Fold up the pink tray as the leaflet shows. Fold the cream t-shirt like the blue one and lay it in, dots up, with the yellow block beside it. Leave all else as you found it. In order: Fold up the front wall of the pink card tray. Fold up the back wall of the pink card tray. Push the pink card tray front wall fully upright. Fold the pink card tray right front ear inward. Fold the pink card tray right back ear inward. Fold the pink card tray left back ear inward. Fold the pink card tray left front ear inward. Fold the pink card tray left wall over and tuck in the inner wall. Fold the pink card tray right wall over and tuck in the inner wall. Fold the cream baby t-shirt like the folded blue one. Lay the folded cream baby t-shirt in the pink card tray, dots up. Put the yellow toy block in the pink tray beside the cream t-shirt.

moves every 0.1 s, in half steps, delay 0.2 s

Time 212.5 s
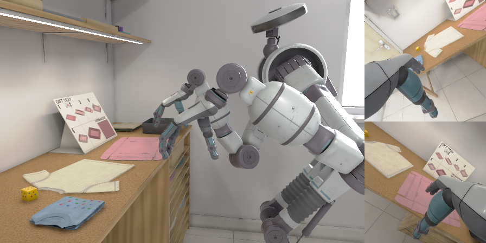C510 R486568630500600499401500517119t521486652i530630654m506630655e574608625 L504563481500600500599500484119t521514652i530370654m506370654e624568461

hold
Ri499500500m500498500
Ri497500500m500476498
Ri494500500m501446482
Ri493500499m502432454
Rm502449448
Rm502477461
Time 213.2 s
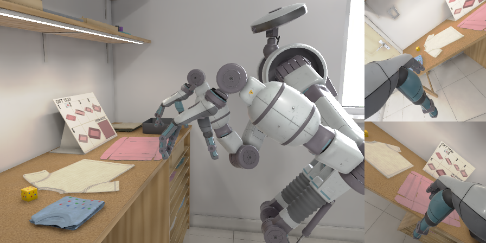C510 R486568630500600499401500517096t521486652i524628653m506578637e574608625 L504563481500600500599500484119t521514652i530370654m506370654e624568461

Ri499503499
Rm501498492
Ri499499500m500500494
R498502504t500503501i499494501 L494500515500502500500t500497501i500503501m500504500
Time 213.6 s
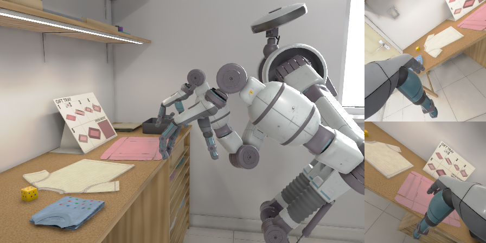C510 R486567630500600499401500517084t521486652i522628653m509554598e574608625 L504563481500600500599500484119t521514652i530370654m506370654e624568461

R499506511t500507501i500490501 L485502538500504500500t500493501i500507501m500507500
R498508517500498503500t500510501i500490500 L479502559500508500500t500490501i500510501m500510500
R498508520t500511500i500490500e503512526 L475502570500512500500t500489500i500511500m500511500
R498508523500498503500t500510500i500490500e498514538 L471502575500512500500t500496500m500504500
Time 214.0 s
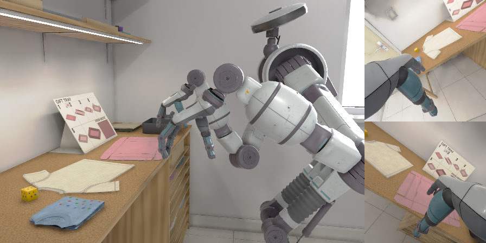C510 R486568631500600499401500517076t522491653i521620655m508555593e574608626 L502564486500600500598499482113t522509653i530376655m506375654e623567460

R496508524t500510500i500490500e497514541 L469504579500512500500t500490501i500505501m500504500
R496508524500498503500t500511500i500489495e500514541 L469504585501514502500t500498500i500500499
R496508524t500510499i501489489e501514543 L469504585501514502500t500496500i500502500m500505500
R498510525500498503500t500511494i502490485e503514544 L469504585503514500500t500491500i500507500
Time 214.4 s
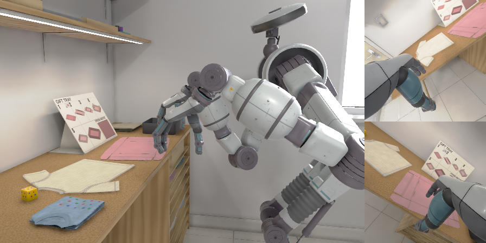C510 R485570636498600500401498516057t522504653i521607654m508555593e574611632 L496564502501600499596499473095t522499654i530385655m506382654e615562457

R496510524500498503500t502512486i503491486e501514543 L467504586503514500500t499500500i500501500m500501500
R496512524500498503500t502511481i501497492e504514543 L467504586501514502500t500497500i500503500m500502500
R496510524500498503500t502507486i501496496e504512543 L467504586501514502500t500504500i500497500m500501500
R498508525500498503500t500504492i500497498e504510543 L468502584501512502500m500501500
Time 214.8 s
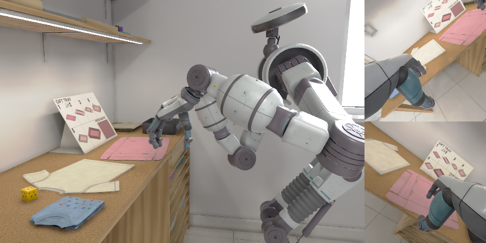C510 R484572642495600500401495514032t524521641i524592637m508555593e574614644 L488565523501600499593499462087t521495654i530388655m506386654e600548451

R499510524500498503500t500504498i501496499e504510543 L468502584503512500500
R498508520500498503500e506508539 L471502575503512500500
R497508518i500499500e505506532 L475502562503510500500
R497504515t500499501i500499500e503506526 L481502549501508502500
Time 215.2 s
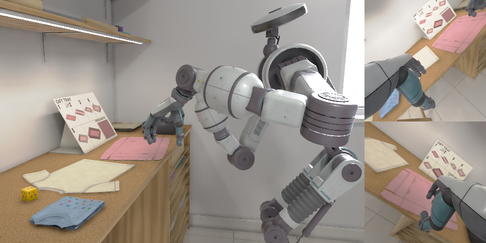C510 R484574646493600500401493513025t524526633i525589635m508555593e575616653 L481566540501600499589499454089t521496654i530386655m506387654e584524447

R499506514501498502500t500501500i499500500e505506525 L481502546501508502500e447368515
R499506514i500501500e506506529 L479502553503508500500e439376527
R498508517500498503500i500501500e507506533 L475504562503508500500
R497508521e508506535 L472502567501510502500
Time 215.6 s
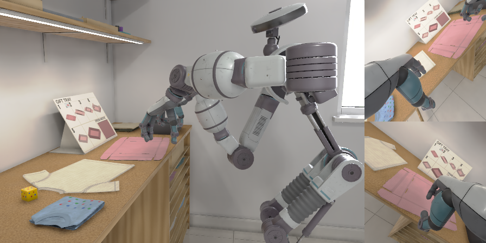C510 R483575649492600501401492512024t524527634i525588635m508555593e576617658 L477566550501600499586499449090t521497654i530386655m506387654e572495450

R496508524500498503500e509506539 L470502577501512502500
R498508523500498503500e510504544 L468502584503514500500
R498512523500498503500e512506547 L467506586503514500500
R496512524e512504547 L467504586501514502500
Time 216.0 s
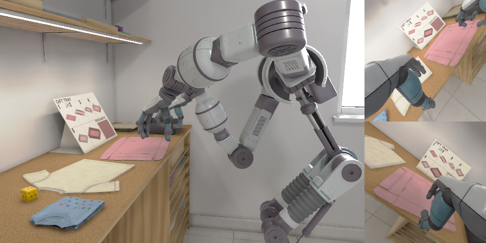C510 R482576653490600501401490511024t524528633i525589635m508555593e577618664 L472567564500600499582499443090t521497654i530386655m506387654e558477458

R498510525500498503500e514504545 L466504585501512502500
R498508525e514502545 L466502585501512502500
R499510524500498503500e514502545 L466504585500514500500
R496510524500498503500e515502547 L466504585501514502500
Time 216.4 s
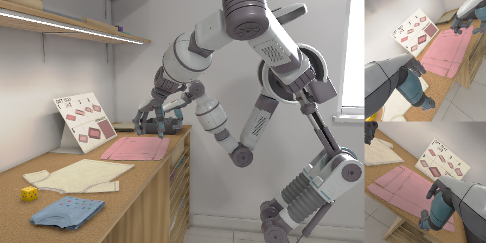C510 R482579659488599501401488510024t524528633i525589635m508555593e580619677 L464568584500600499575499434090t521497654i530386655m506387654e536463478

R496510524498498504500e515502547 L466510585501514502500
R496510524498498504500e517500546 L469512582501514502500
R498510525500498503500e517498546 L469518582501516502500e440526559
R498510525500498503500e517496546 L471522581501518502500e440554544
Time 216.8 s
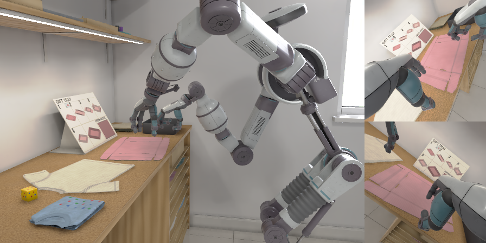C510 R481581663486599501401486509024t524528633i525589635m508555593e582619684 L457570600500600499569499427090t521497654i530386655m506387654e525460491

R496510524500498503500e517496546 L471532578503522500500e442570537
R496510524500498503500e518494547 L474536578503524500500e445580537
R496510524500498503500e518494547 L475538577501524502500e447576543
R498510523500498503500e520494540 L475540577501524502500e450582543
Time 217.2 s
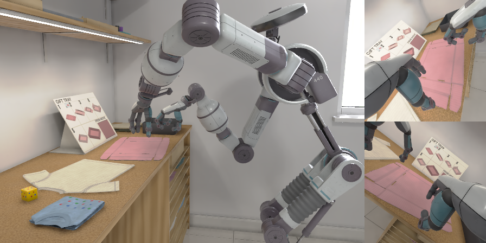C510 R480583669484599501402484507024t524528633i525589635m508555593e586618696 L451576619500600500556500417090t521497654i530386655m506387654e509472504

R499510524500498503500e521498529 L475540577501524502500e454578548
R498508523500498503500 L477542573501524502500e459568554
R497508521500498503500 L477538570501524502500
R497506521500498503500 L480532563503522500500
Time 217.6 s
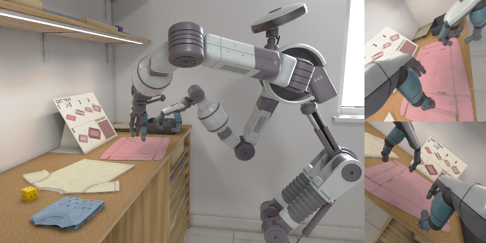C510 R479585674482598501402482506024t524528633i525589635m508555593e589617702 L446583634500600499542499409090t521497654i530386655m506387654e501484512

R498506517500498503500 L485526551501516502500e480568532
R499506511 L489522540500510500500e487600513
R499504508 L492518528500506500500e496606501
L493510514e498566501
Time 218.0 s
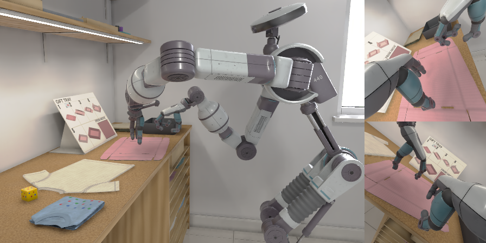C510 R478586678481598501402481504024t524528633i525589635m508555593e592617705 L443590646500600499529500404090t521497654i530386655m506387654e495497523

hold
L501498502501500502500
hold
R500504500 L500502500
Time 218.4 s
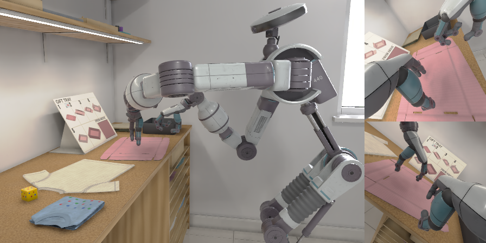C510 R478586678481598501402481504024t524528633i525589635m508555593e593618705 L442591649500600500527500404090t521497654i530386655m506387654e494511524

R497514500 L499506498
R496524501499500496500 L500512500
R494536502499500493500 L500516500e502520499
R491542502501500492500 L500520500e502526499
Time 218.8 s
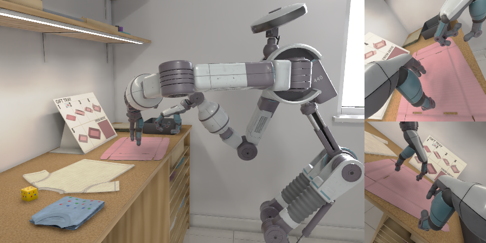C510 R478589678482598501402482504024t524528633i525589635m508555593e594618705 L442593649500600500528500404090t521497654i530386655m506387654e494511524

R491546502501500492500 L500522500e502526499
R493542501498500491500 L500518500e502522499
R496534501499500493500 L500514500e503518497
R497524503 L500512500e503516497
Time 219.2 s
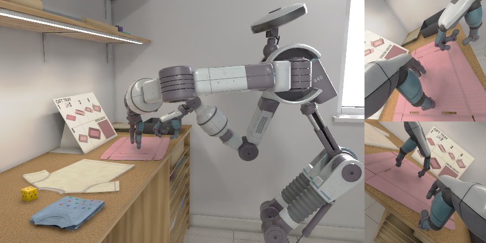C510 R477597679487599501401487504024t524528633i525589635m508555593e595618705 L441596649500600500528500404090t521497654i530386655m506387654e494515523

R498518501 L500510500e500512503
R500516500 L501512502e500514503
R500512500 L500510500e502514499
R500508500 L500508500e503516497
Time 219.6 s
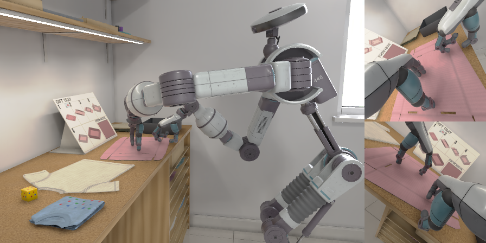C510 R476602679490599501401490504024t524528633i525589635m508555593e596619705 L442599649500600500528500404090t521497654i530386655m506387654e494519523

L500504500e502508499
R500502500
hold
R500500500 L500500500
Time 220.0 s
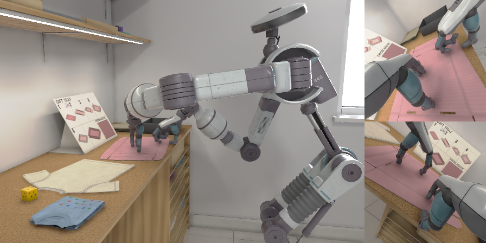C510 R476604679490599501401490504024t524528633i525589635m508555593e598619704 L442600649500600500528500404090t521497654i530386655m506387654e495521523

R500500500 L500502500
R500504500 L500506500
R500506500 L500508500
hold
Lt500502500i500499500
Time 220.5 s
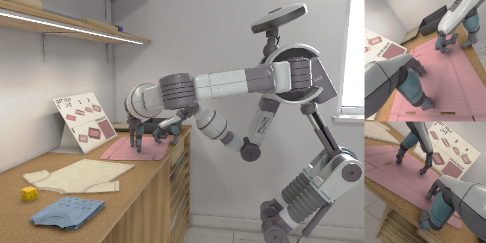C510 R476604679490599501401490504024t524528633i525589635m508555593e598619704 L442600649500600500528500404089t521497654i530386655m506387654e495522523

Lt500498500i500501500m500501500
Lt500494500i500504500m500502500
Lt500490500i500506500m500503500
R497502500 Lt500492500
R494502499 Lt500495500i500502500m500501500
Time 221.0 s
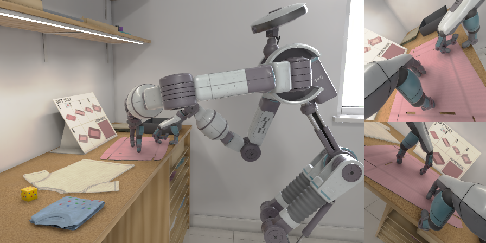C510 R476604679490599501401490504023t524528633i525589635m508555593e598619704 L442600649500600500528500404085t521494654i530389655m506388654e495522523

R490502500 Lt500499500i500499500
R488502502 Lt500501500m500499500
R488502502 Lt500503500i500498500
R490502500 Lm500499501
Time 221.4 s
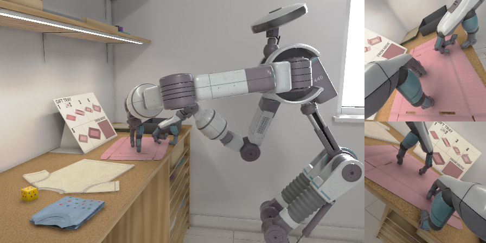C510 R475604679490599501401490504024t524527633i525589635m508555593e597619704 L442600649500600500528500404081t521491654i530391655m506389654e495522524

R490504500 Lt500503500
Rt501501500 Lt500503500i500499500m500498501
Li500499500
hold
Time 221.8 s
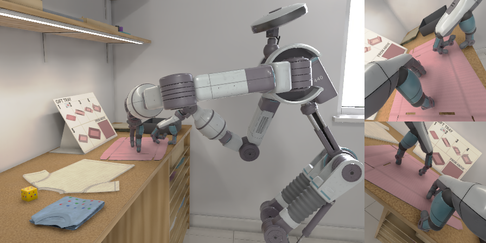C510 R474604679490599501401490504025t524527634i525589635m508555593e596619704 L442600649500600500528501404085t521494654i530389655m506389654e495522523

Rt501502499
Li500499500
R494502499
R494498499t501503499
R494492499 Lt501501500m500499500
R496488501 L502508499
R496488501
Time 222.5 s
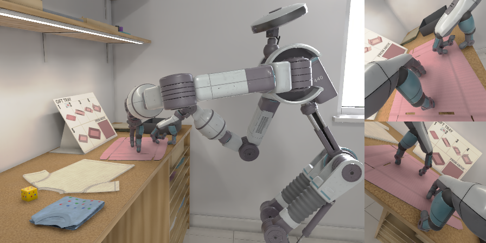C510 R473604679490599501401490504025t524527633i525589635m508555593e595619704 L441600649499600501528501404087t521495654i530388655m505388654e495522523

R497488500t500500501
R497486500t500499501
R494486499
R493486501
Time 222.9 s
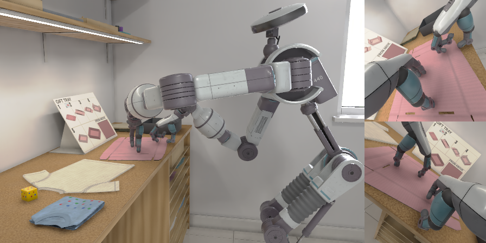C510 R472602679490599501401490504022t525529633i525589635m508555593e593618704 L441600649499600500528501404088t521495654i530388655m505387654e495522523

R491486502
R490484500
R488486502
R490488500
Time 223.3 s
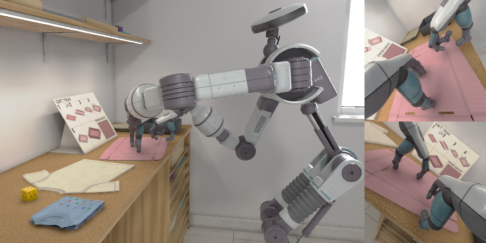C510 R471598679490599501401490504023t525528634i525589635m508555593e590617704 L441600649499600500528501404088t521495654i530388655m505387654e495522523

hold
hold
hold
R506502501500500503500 L502496499499498498500t500495500i500504500m501506500e500488497
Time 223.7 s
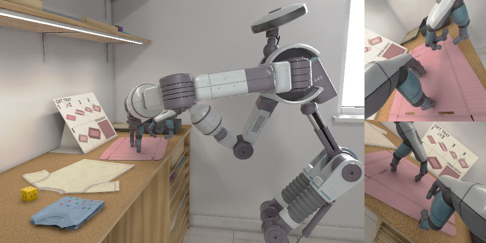C510 R470596679490599501401490504023t525528634i525589635m508555593e587616704 L441600649499600500528501404088t521495654i530388655m505387654e495522523

R514502501499500506500 L503486497499494498500t501484500i500511500m501510500e499470496
R527502501499500508500 L503480495500482500500t501472498i500519499m501513499e496446498
R534502501502500512500 L505484493500470500500t502465495i500523498m500513498e496430501
R537502501501498514500 L504492492500464500500t500506500i500498500m500500501e499430498
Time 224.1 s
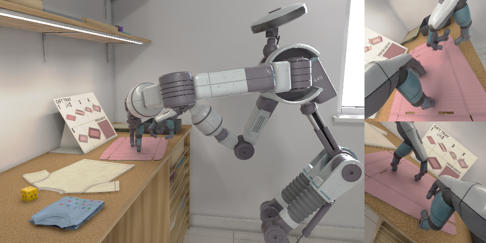C510 R471596679488599500401488504023t525528634i525589635m508555593e590617705 L442599648500600500530500404078t521491654i530392655m506392654e495519523

R535504502500498513500 L505498491499462498500t499513501i500495500m500500501
R533506502499500511500 L504500492499466498500t499522502i500488501m500495501
R518502500 L501500494500480500500
R506502501500500503500
